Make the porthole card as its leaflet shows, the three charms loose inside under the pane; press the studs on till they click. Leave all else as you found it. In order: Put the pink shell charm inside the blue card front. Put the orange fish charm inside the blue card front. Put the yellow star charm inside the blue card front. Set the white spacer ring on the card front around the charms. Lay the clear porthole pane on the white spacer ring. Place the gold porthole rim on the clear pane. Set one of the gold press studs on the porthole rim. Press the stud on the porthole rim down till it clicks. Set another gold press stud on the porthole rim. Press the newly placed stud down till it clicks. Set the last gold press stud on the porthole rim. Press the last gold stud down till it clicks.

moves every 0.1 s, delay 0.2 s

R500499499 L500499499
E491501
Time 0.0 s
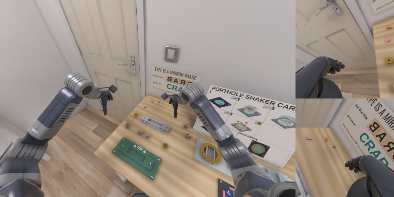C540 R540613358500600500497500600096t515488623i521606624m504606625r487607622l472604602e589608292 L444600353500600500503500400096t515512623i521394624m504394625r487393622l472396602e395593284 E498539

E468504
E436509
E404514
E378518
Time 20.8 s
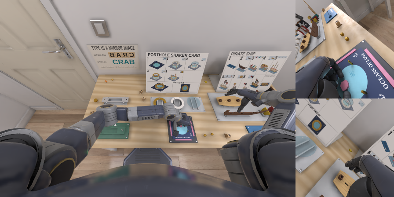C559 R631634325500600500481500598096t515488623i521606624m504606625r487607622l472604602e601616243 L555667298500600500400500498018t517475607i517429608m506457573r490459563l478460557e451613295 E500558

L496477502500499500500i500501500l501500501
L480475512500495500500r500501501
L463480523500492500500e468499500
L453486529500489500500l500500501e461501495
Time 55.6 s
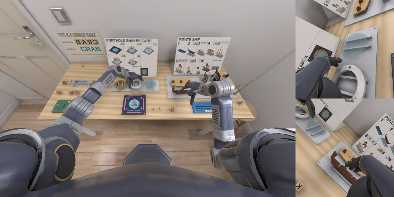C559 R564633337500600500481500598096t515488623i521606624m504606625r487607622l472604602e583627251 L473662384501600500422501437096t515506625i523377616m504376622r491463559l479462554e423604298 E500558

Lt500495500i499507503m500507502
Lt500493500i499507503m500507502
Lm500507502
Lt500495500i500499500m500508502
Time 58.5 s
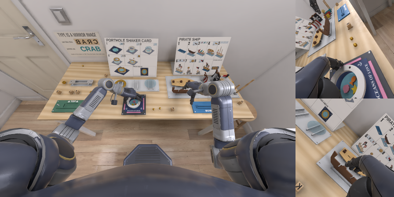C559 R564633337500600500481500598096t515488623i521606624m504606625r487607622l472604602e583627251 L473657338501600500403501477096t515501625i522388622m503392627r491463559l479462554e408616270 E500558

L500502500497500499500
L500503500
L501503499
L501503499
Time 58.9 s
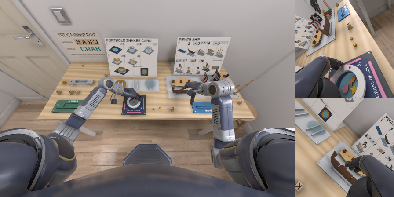C559 R564633337500600500481500598096t515488623i521606624m504606625r487607622l472604602e583627251 L473657339502600497403501477096t515501625i522388622m503392627r491463559l479462554e408616271 E500558

L500503499
L500503499
L500503499
L500503499
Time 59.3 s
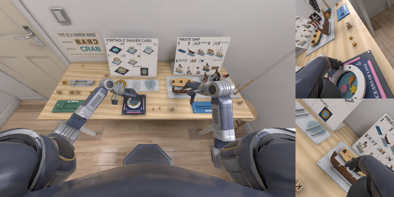C559 R564633337500600500481500598096t515488623i521606624m504606625r487607622l472604602e583627251 L473659339502600497403501477096t515501625i522388622m503392627r491463559l479462554e408617271 E500558

L500504499
L500505499
L500505499
L500503499
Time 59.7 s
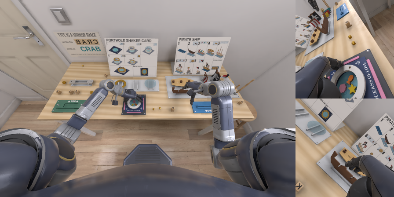C559 R564633337500600500481500598096t515488623i521606624m504606625r487607622l472604602e583627251 L473661339502600497403501477096t515501625i522388622m503392627r491463559l479462554e409617270 E500558

hold
hold
Lt498506499i501497499m500493498
Lt499502501
Lt499498501m500493498
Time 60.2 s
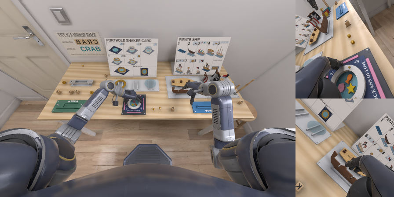C559 R564633337500600500481500598096t515488623i521606624m504606625r487607622l472604602e583627251 L473662339502600497403501477096t515501625i522388622m503392627r491463559l479462554e409618270 E500558

Lt500503500i500497499m500493498
Lt500505499m500493498
Li500497498m500493497
Lt501501500i500496498
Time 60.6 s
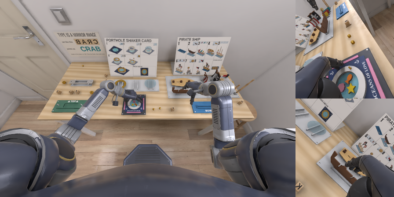C559 R564633337500600500481500598096t515488623i521606624m504606625r487607622l472604602e583627251 L473662339502600497403501477096t513502625i522386621m503384625r491463559l479462554e409618270 E500558

Li501494497m501498498
Li501494497
hold
Li500498499
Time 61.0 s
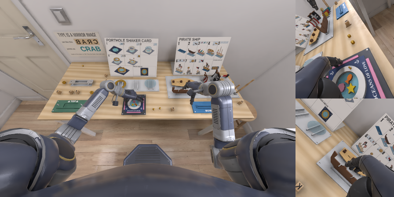C559 R564633337500600500481500598096t515488623i521606624m504606625r487607622l472604602e583627251 L473662339502600497403501477096t514507624i523381618m503377622r491463559l479462554e409618270 E500558

Li500498499
Lt501499500i500499500
L499497499
L499493499
L500485499
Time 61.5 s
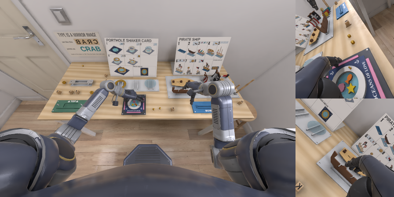C559 R564633337500600500481500598096t515488623i521606624m504606625r487607622l472604602e583627251 L473662339502600497403501477096t515506625i523377616m504377622r491463559l479462554e409617270 E500558

L502479502500499500500
L513478514500496500500
L524481527500493500500e507485533
L532487536501491501500e513483539
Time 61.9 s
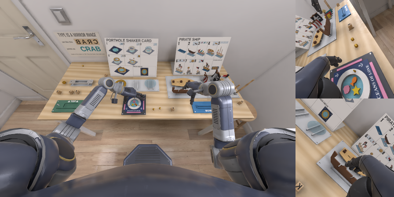C559 R564633337500600500481500598096t515488623i521606624m504606625r487607622l472604602e583627251 L474655340502600497403501476096t515506625i523377616m504377622r491463559l479462554e408616272 E500558

L535491540501489501500e521484539
L537494542501487500500e526485536
L537497542502486500500e530484534
L537500542502486500500e534484531
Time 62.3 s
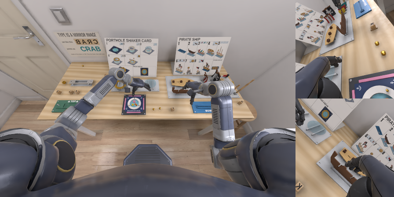C559 R564633337500600500481500598096t515488623i521606624m504606625r487607622l472604602e583627251 L488650356501600497408500462096t515506625i523377616m504377622r491463559l479462554e414609288 E500558

L536502541502487500500e538483529
L534505540502489500500e542482525
L531507536502491500500
L523509526502493500500
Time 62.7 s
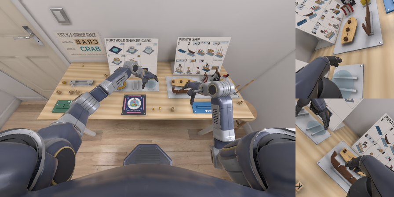C559 R564633337500600500481500598096t515488623i521606624m504606625r487607622l472604602e583627251 L504650375501600499417500444096t515506625i523377616m504377622r491463559l479462554e429601302 E500558

L513510516502496500500
L505507508
L500502502
hold
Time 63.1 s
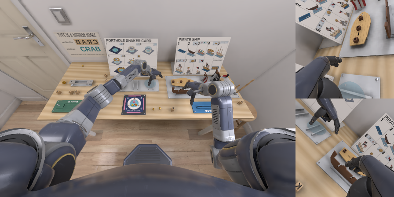C559 R564633337500600500481500598096t515488623i521606624m504606625r487607622l472604602e582627251 L513654386501600500422500438096t515506625i523377616m504377622r491463559l479462554e445596308 E500558

hold
hold
hold
L499500499
hold
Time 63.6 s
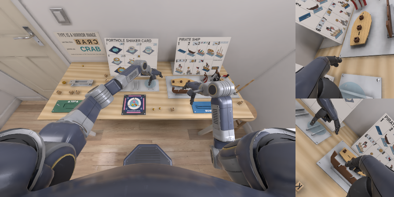C559 R564633337500600500481500598096t515488623i521606624m504606625r487607622l472604602e583627251 L513655386501600500422501438096t515506625i523377616m504377622r491463559l479462554e446596309 E500558

hold
L499499499
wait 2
L490499499
L481499500
L477499500
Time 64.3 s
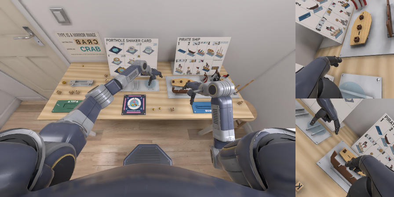C559 R564633337500600500481500598096t515488623i521606624m504606625r487607622l472604602e583627251 L513655386501600500422501438096t515506625i523377616m504377622r491463559l479462554e446596309 E500558

L479499500
L487500500
hold
hold
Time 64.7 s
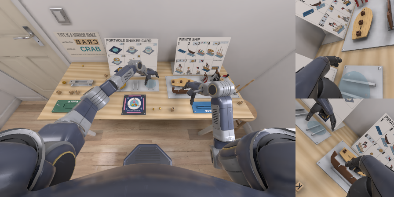C559 R564633337500600500481500598096t515488623i521606624m504606625r487607622l472604602e583627251 L505655387501600501422501438096t515506625i523377616m504377622r491463559l479462554e440598307 E500558

hold
hold
hold
L499508498
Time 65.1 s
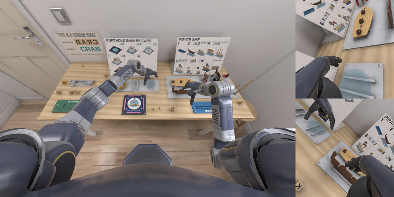C559 R564633337500600500481500598096t515488623i521606624m504606625r487607622l472604602e583627251 L504655387501600500422501438096t515506625i523377616m504377622r491463559l479462554e440598307 E500558

L499518498
L500520498
L500516499
L499509499
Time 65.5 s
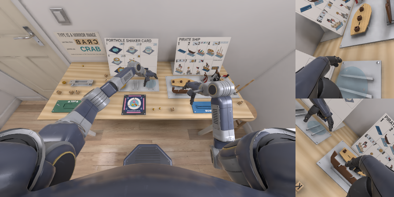C559 R564633337500600500481500598096t515488623i521606624m504606625r487607622l472604602e583627251 L504660387501600500422501438096t515506625i523377616m504377622r491463559l479462554e441599306 E500558

hold
hold
L500499499
hold
Lt499497500i499503502m500507503
